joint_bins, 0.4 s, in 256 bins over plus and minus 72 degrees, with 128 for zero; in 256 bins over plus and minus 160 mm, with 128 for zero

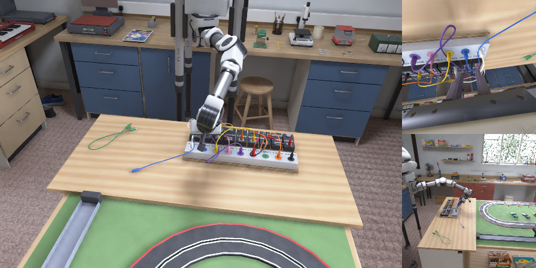R joints -31 102 126 54 42 106 -24, 766 80 153, -62 -12 -78, 19 -98 0, 28. Torso joints 672. Base. Camera 1780 203 890, -80 -11 -58, -15 99 2

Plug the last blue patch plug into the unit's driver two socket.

108 143 93 175 163 96 129 66 128 128 128 128
